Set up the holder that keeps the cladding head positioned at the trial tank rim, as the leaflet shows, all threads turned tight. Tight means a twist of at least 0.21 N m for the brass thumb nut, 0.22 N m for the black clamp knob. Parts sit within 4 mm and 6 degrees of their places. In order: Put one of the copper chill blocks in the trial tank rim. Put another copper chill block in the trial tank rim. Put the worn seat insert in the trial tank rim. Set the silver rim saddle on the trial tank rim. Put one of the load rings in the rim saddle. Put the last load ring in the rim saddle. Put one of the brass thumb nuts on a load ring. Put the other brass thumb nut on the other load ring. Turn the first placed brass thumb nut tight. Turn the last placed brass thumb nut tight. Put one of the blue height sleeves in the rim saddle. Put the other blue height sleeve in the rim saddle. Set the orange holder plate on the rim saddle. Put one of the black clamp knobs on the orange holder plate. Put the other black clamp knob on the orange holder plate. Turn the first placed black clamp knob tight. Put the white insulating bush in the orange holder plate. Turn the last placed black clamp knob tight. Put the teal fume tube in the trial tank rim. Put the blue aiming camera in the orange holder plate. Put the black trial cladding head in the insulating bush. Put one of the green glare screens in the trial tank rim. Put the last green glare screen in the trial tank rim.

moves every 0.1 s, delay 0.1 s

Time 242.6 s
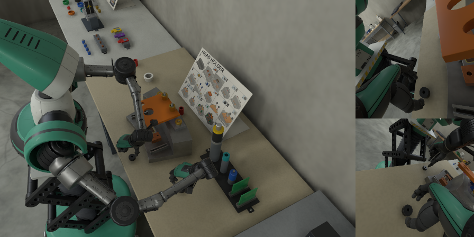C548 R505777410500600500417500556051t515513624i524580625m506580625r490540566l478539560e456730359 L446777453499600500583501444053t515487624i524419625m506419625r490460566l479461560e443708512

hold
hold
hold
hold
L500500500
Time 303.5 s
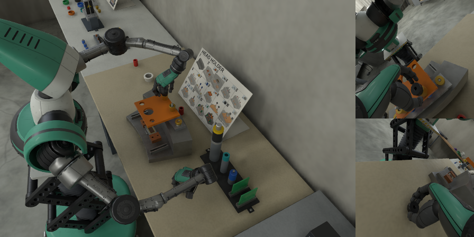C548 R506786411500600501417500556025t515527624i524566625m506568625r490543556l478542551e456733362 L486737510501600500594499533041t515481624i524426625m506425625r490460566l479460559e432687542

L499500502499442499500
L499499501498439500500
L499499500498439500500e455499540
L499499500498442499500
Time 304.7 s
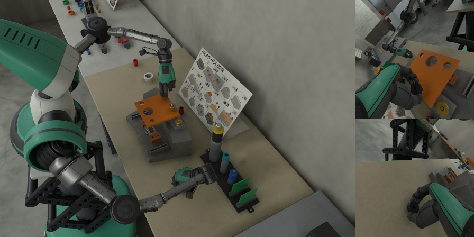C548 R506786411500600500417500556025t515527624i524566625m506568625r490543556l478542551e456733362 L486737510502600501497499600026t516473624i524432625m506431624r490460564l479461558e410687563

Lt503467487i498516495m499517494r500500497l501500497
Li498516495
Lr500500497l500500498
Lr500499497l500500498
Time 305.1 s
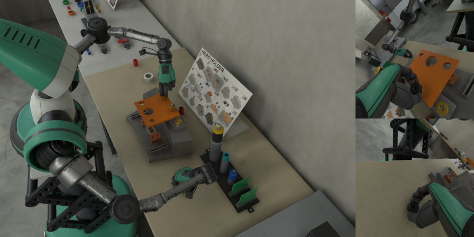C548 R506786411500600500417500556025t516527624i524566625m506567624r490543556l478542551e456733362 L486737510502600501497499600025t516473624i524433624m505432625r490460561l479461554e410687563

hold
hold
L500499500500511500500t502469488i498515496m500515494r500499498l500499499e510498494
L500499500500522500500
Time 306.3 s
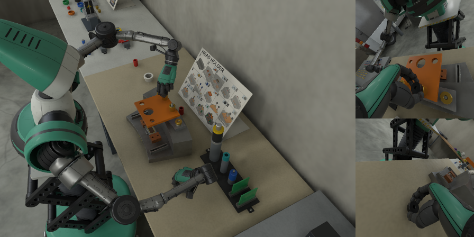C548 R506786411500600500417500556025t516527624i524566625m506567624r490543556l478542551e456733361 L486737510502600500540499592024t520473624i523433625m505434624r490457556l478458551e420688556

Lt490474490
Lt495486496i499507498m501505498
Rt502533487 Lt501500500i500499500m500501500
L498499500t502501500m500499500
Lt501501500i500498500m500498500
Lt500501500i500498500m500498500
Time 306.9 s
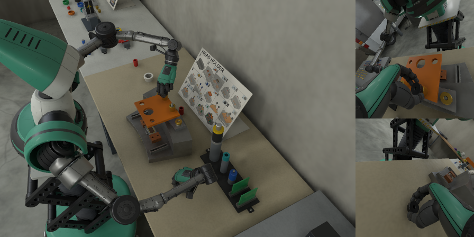C548 R506786411500600500417500556025t515527624i524566625m506567624r490543556l478542551e456733361 L486737510502600500541499591029t521476624i523431625m505432625r490457556l478458551e420688556

Lt500501500i500497500m500498500
Lt498507499i500494500m500493500r500501502l501502502
L500500500t496506500i500495500m501493500r500502505l500501503
Lm501496500r500501503l501502506
Lt497501500r500501506
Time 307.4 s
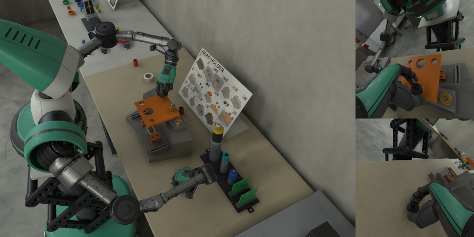C548 R506786411500600500417500556025t515527624i524566625m506567624r490543556l478542551e456733361 L486737510501600500541499591041t518481624i523425625m505425625r490458559l478460554e420688556

Lt498500500r500501505l500500502
Ll500500502
L501500499500492500500r500500502e496496503
L502500499500479500500r500500502l501501502
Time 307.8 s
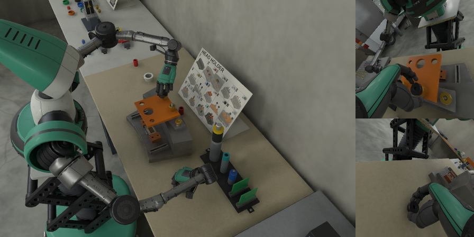C548 R506786411500600500417500556025t515527624i524566625m506568624r490543556l478542551e456733361 L486737510501600500540499592042t516482624i523425625m506425625r490459565l478461558e419688556

L502500499500470499500l501500501
L500500500500470499500
L500500500499478500500t499494500i500505500m501505500l500500501e482495511
L500499500499489500500t499489500i500510500m501510500
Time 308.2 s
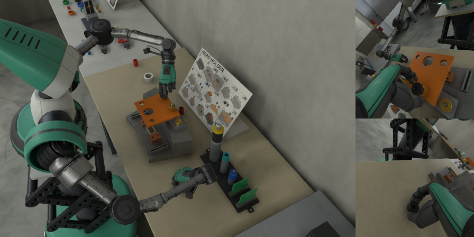C548 R506786411500600500417500556025t515527624i524566625m506568624r490543556l478542551e456733361 L487737510502600501504499600042t515482624i523425625m506425625r490459566l479461559e412686562

L500499500t500489500i500511500m500511500
Lt501493498i500502499m500502499r500500499l500500499
Lt502481494i499506498m499504497r500500497l501500498
Lt504469488i498512495m499510494l501500497
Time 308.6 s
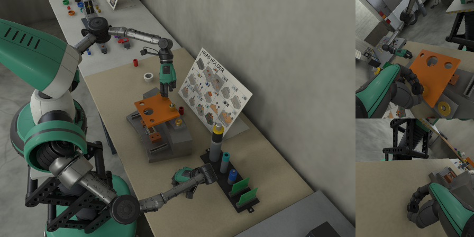C548 R506786411500600500417500556025t515527624i524566625m506568624r490543556l478542551e456733362 L487737510502600501498499600028t515475624i524432625m506432625r490459566l478461559e411686562

Lt504468487i498515495m499513494r500500497
Lt504467487i498518495m500515495r500500497l501499497
Lr500500497
Lr500500497l501499498
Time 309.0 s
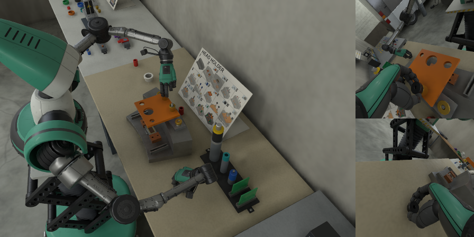C548 R506786411500600500417500556025t515527624i524566625m506568624r490543556l478542551e456733362 L487737510502600500498500600025t514473624i524432625m506434624r490460562l479460556e411686562

Lr500500497l500500498
Lt504468488i498516495m499513495l500500498
L499499499500503500500t504470488i498515495m500512495r500499497l500500498
L499500499501509500500t504471489l500499498
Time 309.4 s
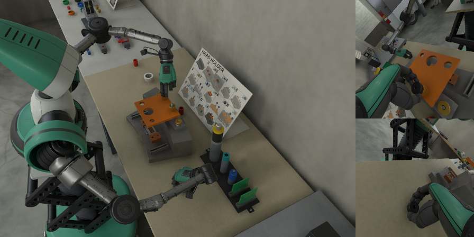C548 R506786411500600500417500556025t515527624i524566625m506568624r490543556l478542551e456733362 L487737510502600500498500600025t514473624i524433625m506434624r490460559l479460553e411686562

L498500499501513500500t504472490i498514496m500511496
L498499499500514500500t503472490m499510496r500499499l500499499
L497499499500513500500t501472490l500499499
L497500499500512500500
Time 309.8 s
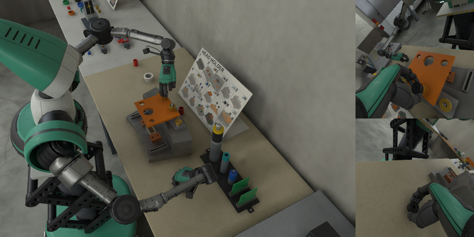C548 R506786411500600500417500556025t515527624i524566625m506568624r490543556l478542551e456733361 L487737510502600500514499599025t517474624i523432625m505435624r490458557l478459551e415687560

L497500499500509501500t499473490r499499499
L497499499500505501500
hold
Lt497472490
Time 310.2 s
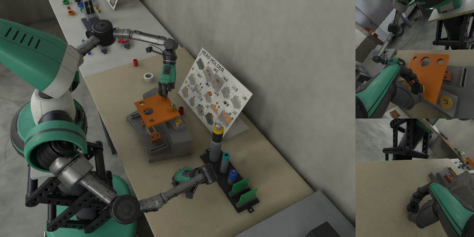C548 R506786411500600500417500556025t515527624i524566625m506568624r490543556l478542551e456733362 L487737510502600500524499597025t518473624i524432625m505435624r490457556l478458551e416687559

hold
L498499499500502500500
Rt504533487m499483493 L498500499500506500500
L498500499500510500500
L498499498501513500500t496472490m502509497
L499499498501513500500
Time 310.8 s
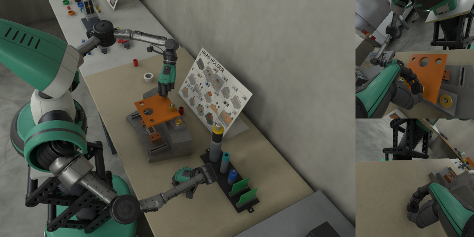C548 R506786411500600500417500556025t515527624i524566625m506567625r490543556l478542551e456733362 L487737510502600500531499595024t518473624i524433625m504435624r490457556l478458551e418687557

L499500498500509500500
L498500499t494473490
hold
hold
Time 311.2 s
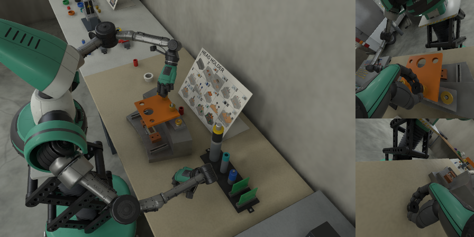C548 R506786411500600500417500556025t516527624i524566625m506567624r490543556l478542551e456733362 L487737510502600500540499592025t518474624i524433625m506435624r490457556l478458551e420688556

L498500499500505501500t492473490i498513496m500508497
L498500500500509501500
L498500499501512500500e509497492
L498500499501511500500
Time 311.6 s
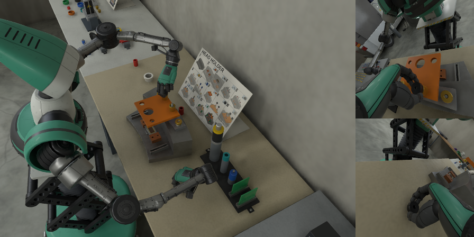C548 R506786411500600500417500556025t516527624i524566625m506567624r490543556l478542551e456733361 L487737510502600500547499588025t518474624i523432625m505435624r490457556l478458551e422688554

L498499499500508500500
Lt491472490i499514496
hold
Lt490472489i499515495
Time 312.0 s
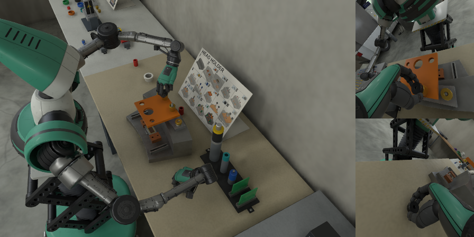C548 R506786411500600500417500556025t516527624i524566625m506567624r490543556l478542551e456733361 L487737510502600500552499585025t518474624i523432625m505435624r490457556l478458551e423687553

hold
Lt495486496i499507498m501504498
L498497499t501500500i499500500m500501500
L498496499t500501500i500499500m500499500
Lt499501500i500498500m500498500
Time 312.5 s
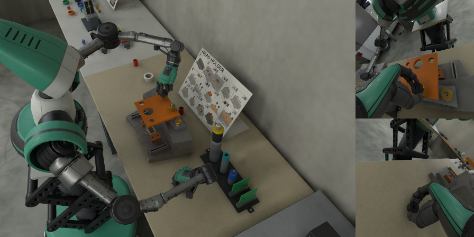C548 R506786411500600500417500556025t516527624i524566625m506567624r490543556l478542551e456733361 L487737509502600500552499585028t519476624i523432625m505434625r490457556l478458551e423687553

L499497500t499501500i500497500m500498500
L500498500t499501500i500497500m500498500
Lt498507499i500493500m500492500r500500503l500501503
Lt497507499i501495500m501493500r500501504
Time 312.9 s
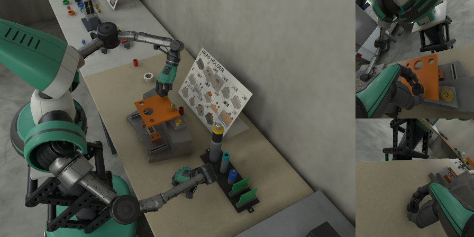C548 R506786411500600500417500556025t516527624i524566625m506567624r490543556l478542551e456733361 L486736509502600500553499585033t519478625i523429625m505431625r490457556l478458551e423687553

Lt497505500m501494501r500502507l501502506
Lt498501500l500501504
R500498500t502533487i498483494 L500497500r500499503l500500503
R500495500 L500493500r500500502l500500502
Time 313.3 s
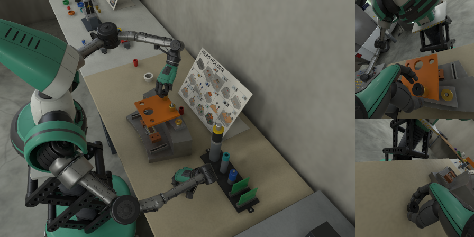C548 R506786411500600500417500556025t516527624i524566625m506567624r490543556l478542551e456733361 L486736509502600500553499585045t515484624i524424625m506424625r490459563l478460557e423687553

R500491500 L500488500t500499500r500500502
R499487500 L499484501t500502500i500497500m500497499r500501502
R499481502 L498479504500498500500t500508500i500491500m500491499l501500501
R499475506 L496477510500496500500t500514500i500486500m500486500
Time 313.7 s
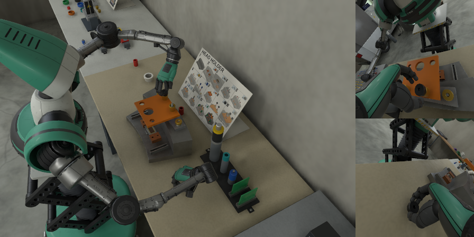C548 R505782411500600500417500556025t515527624i524566625m506568625r490543556l478542551e456732360 L486731510502600500553499585047t515484624i524422625m506422625r490459565l478460558e422685553

R499469514e506490502 L492484523500490500500t500513500i500487500m500487500e483492513
R497465523e510485504 L487496537500484501500l500501501e472497522
R495461536e513486511 L484509549500478501500e463504528
R493461546e516485517 L482520554500475500500e458511529
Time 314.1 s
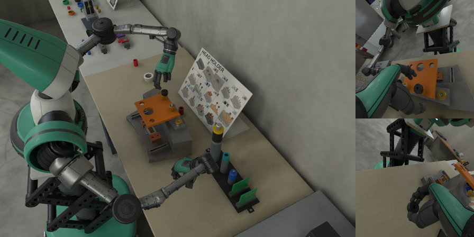C548 R505770417500600500417500556025t515527624i524566625m506568625r490543556l478542551e460727362 L483726520502600501538499592075t515498624i524408625m506408625r490460566l478461559e413684561

R493462554e518486526 L481525556500473500500e455513527
R493463558e519488533 L481527557500472500500e455513523
R492464560e517490540 L481528557500472500500e457513518
R491464561e516489544 L481528557500472500500e459513514
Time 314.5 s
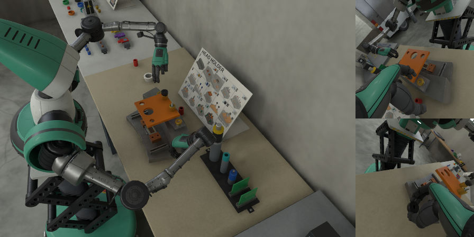C548 R502755439500600500417500556025t515527624i524566625m506568625r490543556l478542551e467722375 L476736543501600501501499600076t515499624i524408625m506408625r490460566l478461560e395689571

R491463561e514485546 L481528557500473500500
R491465561e511483549 L480529557500473500500
R492465560501500500500e508479551 L481528557500472500500
R492466558e504476551 L481527557500472500500
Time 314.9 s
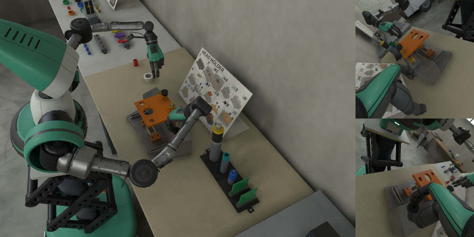C548 R499740464500600500417500556025t515527624i524566625m506568625r490543556l478542551e472715395 L469748566501600501464500593076t515499624i524408625m506408625r490460566l478461560e381694574

R492469551e502472545 L481530555500473500500
R494473545e500466537 L482530552500474500500
R496481537e498469530 L485531544501476500500
R497489531e495479527 L488531535501479500500
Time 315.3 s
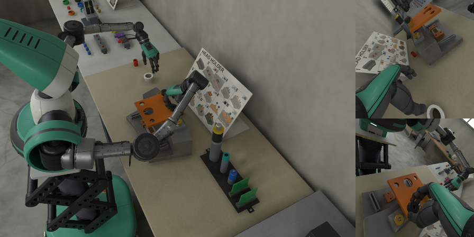C548 R497729484500600500417500555025t515527624i524566625m506568625r490543556l478542551e473703411 L462760588500600500432500573076t515499624i524408625m506408625r490460566l478461560e373697575

R497499521 L492529524501484500500
R498505512 L496526515501489500500
R500506504 L498521507500494500500
L499515503
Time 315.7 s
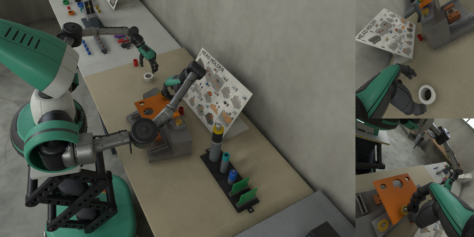C548 R496728492500600500417500556025t515527624i524566625m506568625r490543556l478542551e471701417 L460772598499600500418499557076t515499624i524408625m506408625r490460566l478461560e373700575

L500508501
hold
hold
hold
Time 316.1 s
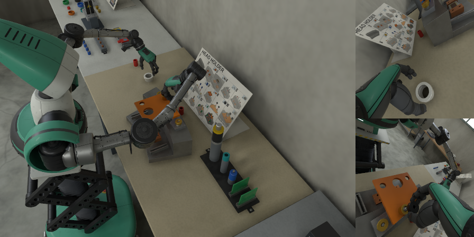C548 R496729492500600500417500556025t515527624i524566625m506568625r490543556l478542551e471701417 L460775598500600500418500557076t515499624i524408625m506408625r490460566l478461560e373700575

R498502499500499499500t504533487i497483494 L498503499
R497504498 L497507498
R497504498500499499500 L497512498
R498504498500499499500 L498514499500500499500
R499504499 L499514499
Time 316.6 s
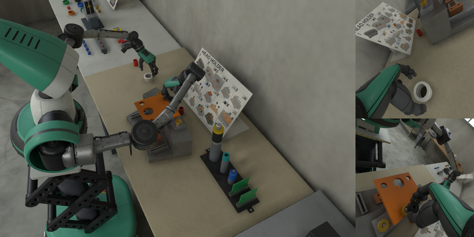C548 R495730491501600500416501554025t515527624i524566625m506567624r490543556l478542551e472702415 L459778598500600500418500557076t515499624i524408625m506408625r490460566l478461560e373701575

R500505499 L500513500t500495500i500504500m500503500
R500505500 L500510500t500490500i500509500m500509500
R500506500 L500507500t500486500i500513500m500512500
R499506500 Lt500487500i500513500m500512500
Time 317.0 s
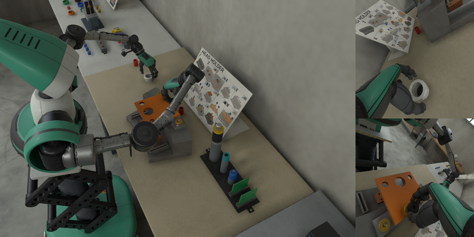C548 R495732491502600500416501554025t515527624i524566625m506567625r490543556l478542551e472704415 L459783598500600500418500557063t515492624i524414625m506414625r490460566l478461560e375702575

R499507500 Lt500489500i500512500m500512500
R500505499 Lt500495500i499502500m500501500
Lt502479497i499507499m500506498r500500498l501499498
Lt503464491i498513497m500512496r500500497
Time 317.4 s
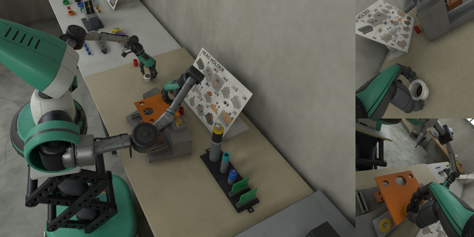C548 R495734491502600501416501554025t515527624i524566625m506567624r490543556l478542551e472704414 L459783598500600500418500557052t515487624i524420626m506419625r490460565l478461559e375702575

R500502500499500500500 Lt503463491i498517497m500516496l501499497
Lt503463489i498521496m500520495r500500497
Lr500500497l501500498
Ll500500498
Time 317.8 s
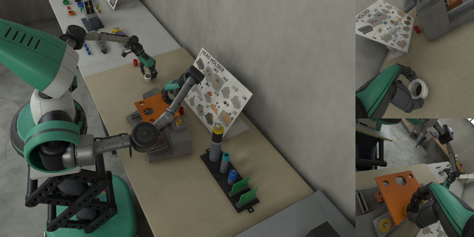C548 R495734491502600500416501554025t515527624i524566625m506567624r490543556l478542551e471704415 L459783598500600500418500557050t515485624i524421625m506419625r490460561l479460556e375702575

R500502499 Lr500500497l500500498
hold
Lr500499497l500499498
hold
R500502500500513500500t502518495i499491498m500491497
R501501500500537500500t500499500i500499500m500499500 Lr500499498l500499498
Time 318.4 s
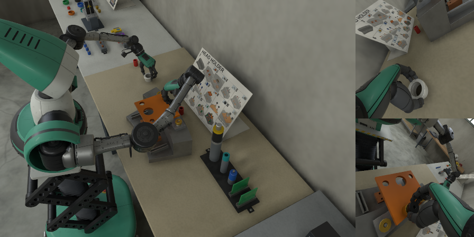C548 R495734491502600500419501558025t515526624i524566625m506567624r490543556l478542551e472705413 L459783598501600500418500557050t515485624i524421625m506419625r490459558l478459553e375702575

R501500500500556499500t500501500e508515443
R501500499501564500500m500499500
R500500499501563500500t500506500i499498500m501499500r500497510l501498509 Lr500498499
R500500499502561500500t501511498i499495499m501496499r500498508l501498507
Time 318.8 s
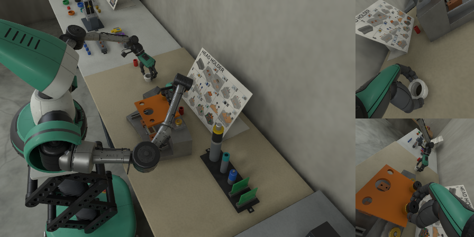C548 R495734491502600499486502599028t515525624i524568626m506569625r490542558l478541553e474709393 L459783598500600500418500557050t515485624i524421625m506419625r490458556l478458551e375702575

R500500499501560500500t502516496i499492498m500493498r500499504l501499503e499501482
R500500500501560500500i499491497m500492497r500500497l501500498
R500500500501561500500t502512497i498492498m500493498r500500497
R499500500500562499500t502511497r500501497l500501498
